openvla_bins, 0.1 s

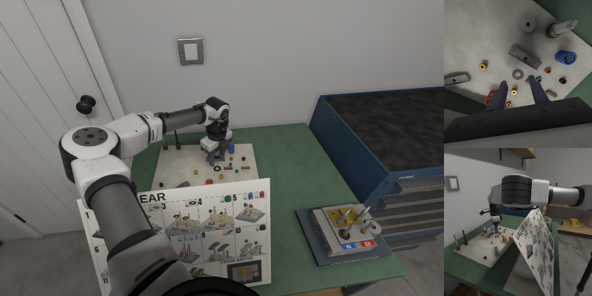R -19 43 804, -1 71 70, 70 -50 51, 44. Base. Camera 657, 0 -71 -70

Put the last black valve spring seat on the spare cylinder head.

128 136 135 128 128 128 96 128 128 128
